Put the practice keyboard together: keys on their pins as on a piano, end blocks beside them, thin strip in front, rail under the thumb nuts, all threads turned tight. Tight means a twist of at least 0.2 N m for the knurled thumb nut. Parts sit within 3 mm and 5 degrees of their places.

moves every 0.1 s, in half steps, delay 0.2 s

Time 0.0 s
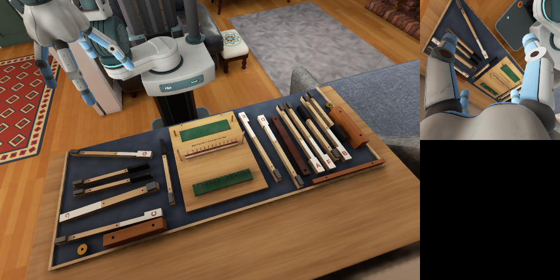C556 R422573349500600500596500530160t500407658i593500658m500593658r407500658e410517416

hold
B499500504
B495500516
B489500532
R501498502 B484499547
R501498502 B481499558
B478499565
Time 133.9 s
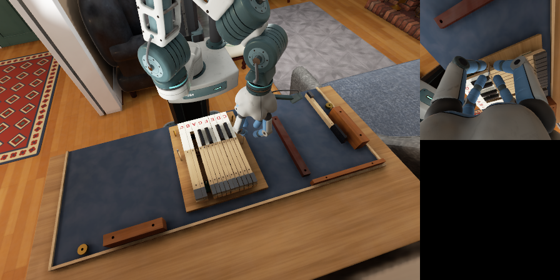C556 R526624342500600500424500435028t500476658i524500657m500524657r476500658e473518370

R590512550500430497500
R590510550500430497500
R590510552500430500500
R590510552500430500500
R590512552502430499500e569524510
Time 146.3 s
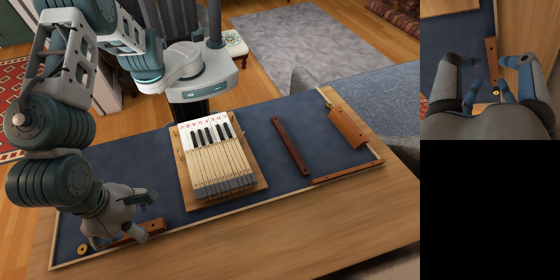C556 R442626272501600501444501417056t500463658i538500658m500538657r462500657e443534340

R497528497
R500514500
hold
hold
hold
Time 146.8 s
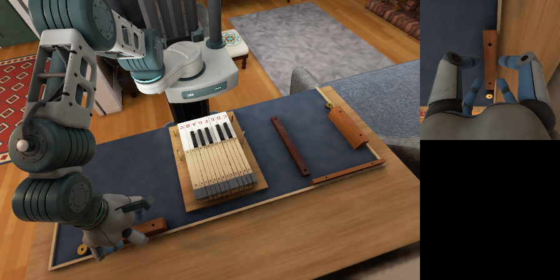C556 R440634270500600500451500413056t500463658i538500658m500538657r462500657e441539336

hold
R500512500
R499524498
R500530500
R500526500t500505500i495500500m500495500r505500500
R500520500
R500512500t500505500i495500500m500495500r505500500
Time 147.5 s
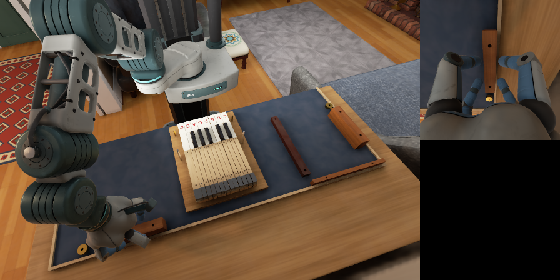C556 R439638270500600500451500413056t500463658i538500658m500538657r462500657e441540334

Rt500506500i495500500m500495500r505500500
Rt500505500i495500500m500495500r505500500
Rt500501500i499500500m500499500r505500500
Rt500507497i489500496m500489496r510500496
Rt500515493i478500490m500478490r521500490
Rt500521490i469500484m500469484r529500484
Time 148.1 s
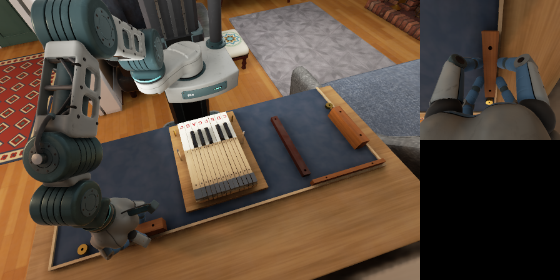C556 R440641270500600500451500413044t500469658i532500658m500532658r469500658e441541334

Rt500519491
R500492500m500471485r527500486
R500480500
R501462504500496500500
R506444513500490500500
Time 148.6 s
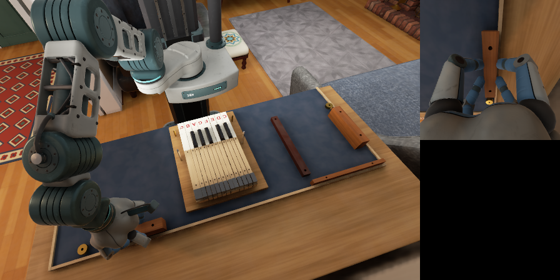C556 R440640270500600500451500413038t500472656i530500657m500529657r472500656e441541334

R511440535500478500500
R521446561500462500500
R526454580500450500500
R530458590500442500500
R531458595501440502500e494460589
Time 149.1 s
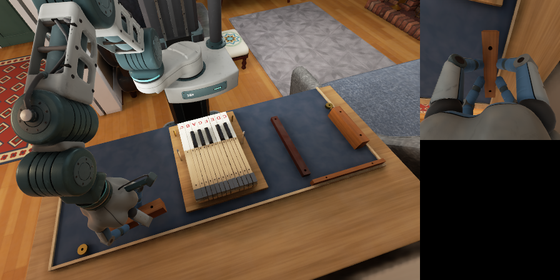C556 R443627279500600499470499405038t500472656i530500657m500529657r472500656e442532343

R532458596503438500500
R531460597503438500500
R534466598502436499500
R535470599502436499500
R533472600503436500500
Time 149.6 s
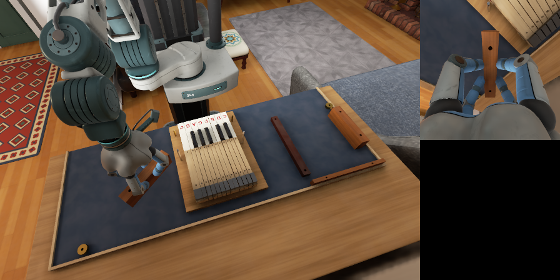C556 R451616304499600499524499403038t500472656i529500657m500529657r472500656e441521366

R532474596503438500500
R532474593503438500500
R529482586503444500500
R524492574503452500500
R520512557502462499500
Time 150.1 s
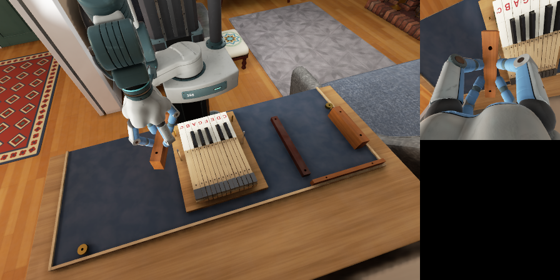C556 R459610328500600499572499431038t500472656i529500657m500529657r472500656e436517390

R514532538502474499500
R508538522502486499500
R505530509
R500518503
Rt500517492i471501485m501471485r526501486
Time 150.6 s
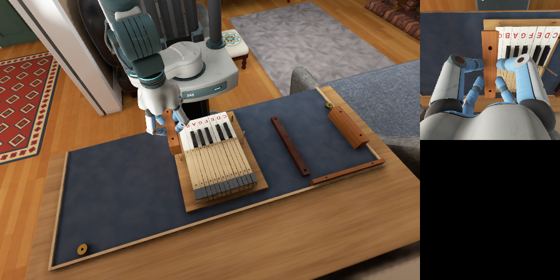C556 R463615340500600499587500451038t500472656i529500657m500529657r472500656e433517397

Ri471501485m501471485r526501486
Ri471501485m501471485r526501487
Ri471501485m501471485r526501487
Rt500517493i471501485m501471485r526501487
Ri471501485m502471485r526501487
Ri471501485m502471485r526501487
Ri471501485m502471485r526501487
Ri471501485m502471485r526501487
R500502500i471501485m502471485r526501487
R500504500500498500500i471501485m502471485r526501487
R500508500i471501485m502471485r526501487
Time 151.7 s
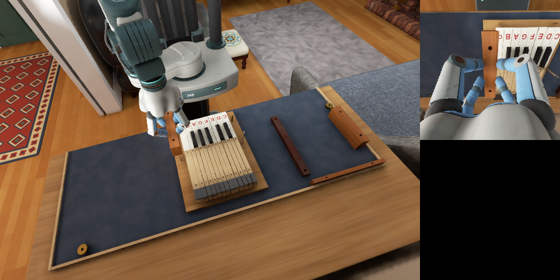C556 R463617340500600500587499451038t500472656i529500657m500529657r472500656e433517396

R500510500i471501485m502471485r526501487
R500510500i471501485m502471485r526501487
R500510500i471501485m502471485r526501487
R500510500i471501485m502471485r526501487
R502510499i471501485m502471485r526501487
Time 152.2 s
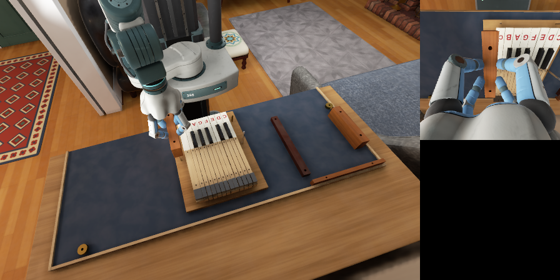C556 R463619340500600500588500452038t500472656i529500657m500529657r472500656e434517395

R500510500i471501485m502471485r526501487
R500510500i471501485m502471485r526501487
R500512500i471501485m502471485r526501487
R500516500501500502500i471501485m502472486r526501487
R500518500i471501485m502472486r526501487
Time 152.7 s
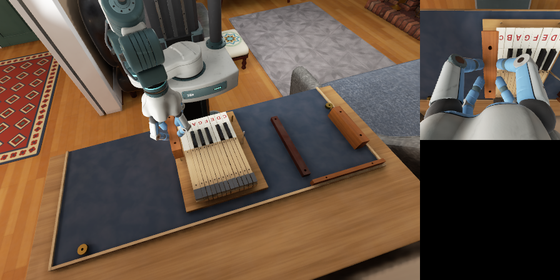C556 R463622340501600499588499452038t500472656i529500657m500529656r472500656e435517394

R500498497i471501485m502472486r526501488
R500496497503500500500t500518492m500473487r526500487
R500500497
hold
hold
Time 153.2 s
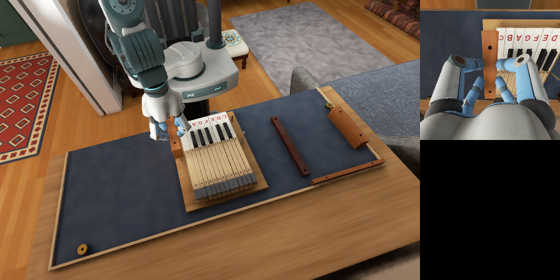C556 R463622340500600499588499452038t500472656i529500657m500529656r472500656e435517394

hold
R500500500
R500498500
R501500502501500502500
R501506502
R500510500
R500510500
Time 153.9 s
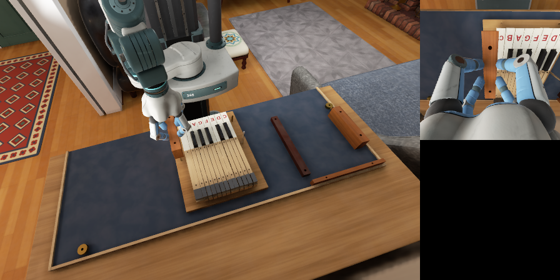C556 R463622340500600500588500452038t500472656i529500657m500529656r472500656e435517394

R500510500
R500510500i472500486m500472486r527500486
R500510500i475500487
R500500500500500500500t500514494i478500489m499471485r529500485
Rm499472486r527501486
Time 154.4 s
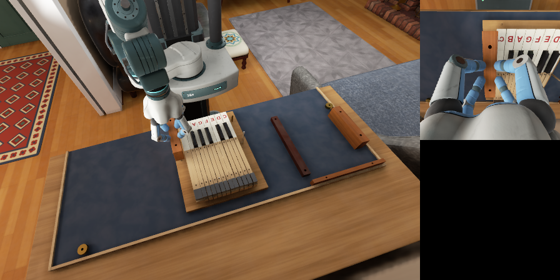C556 R463624340500600500588500452035t500475655i525500655m500529656r472500656e436517392

Ri478501489m499471485r529501485
R500500500
hold
Ri478501489m499472485r528501485
Ri478501490m498471485r528501485
R500498500t500513494i478501489m498471484r529501484
R500500500i478502489m498471484r529502484
R500506500i478502489m498472485r529502484
R498510501t500514493i476500487m500477488r523500488
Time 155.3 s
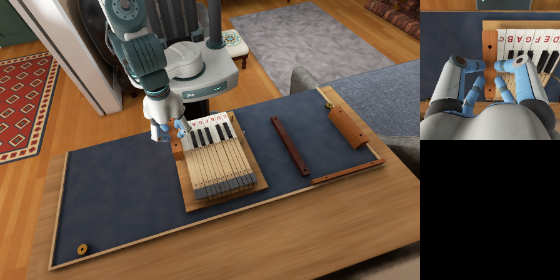C556 R463624340500600501588501452034t500475655i525500655m500528656r472500656e436517392

R498510501
R498510501
R498512501
R500512500500502500500
R500512500
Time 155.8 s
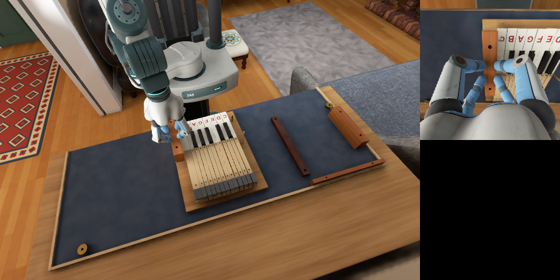C556 R463626340500600500588500452031t500475655i525500655m500525655r475500655e436517391

R500514500
R500512500e496506493
R500510500
R498512501
R500514500
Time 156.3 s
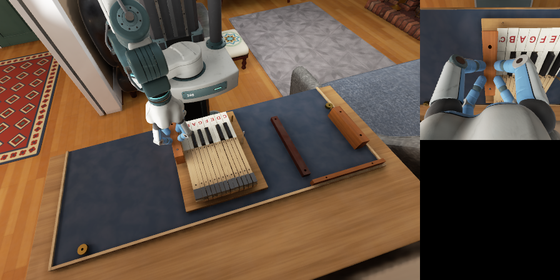C556 R463629340500600500587500451031t500475655i525500655m500525655r475500655e437517389

R498512501
R498510501
R500514500
R500516500
R498512501
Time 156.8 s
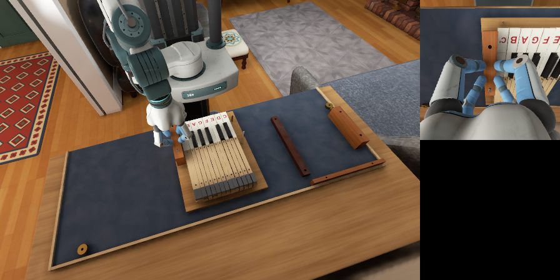C556 R463631340500600500587500451031t500475655i525500655m500525655r475500655e437518387

R498510501
R500512500
R500514500
R498514501
R500516503
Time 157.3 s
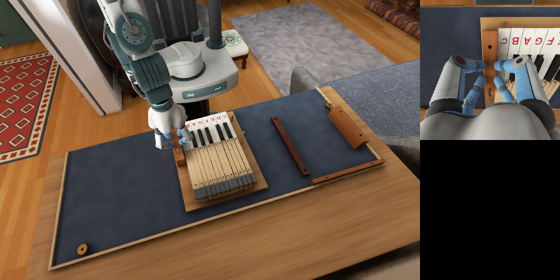C556 R463635340500600500587500451031t500475655i525500655m500525655r475500655e439518385

R500500500
hold
hold
hold
R500500500
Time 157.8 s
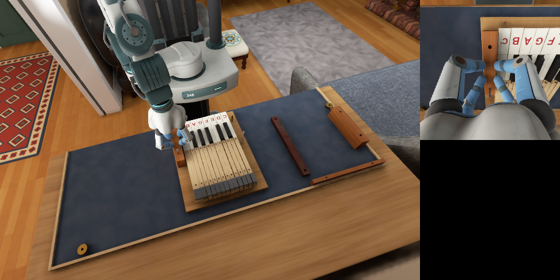C556 R463635340500600500587500451031t500475655i525500655m500525655r475500655e439518385

hold
R501494502
R501482502
R500472500
R500470500500498500500
R500470500
